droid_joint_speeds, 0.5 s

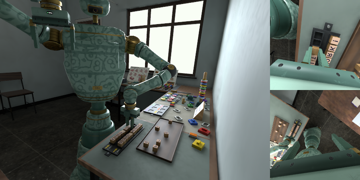R joints 124 39 -95 113 -102 115 -144, 385 -147 469, 0 0 -100, 0 -100 0, 110. L joints 56 44 -105 116 67 -82 -117, 274 184 31, -1 1 -100, 72 70 0, 21. Torso joints 383. Base. Camera 965 6 437, -93 27 -24, 27 96 4

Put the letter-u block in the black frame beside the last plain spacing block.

[0.00, 0.00, 0.00, 0.00, 0.00, 0.00, 0.00, 0.00, 0.01, 0.00, 0.00, 0.02, 0.01, -0.02, 0.01, 0.67, 0.000, 0.000, 0.000, 0.000]
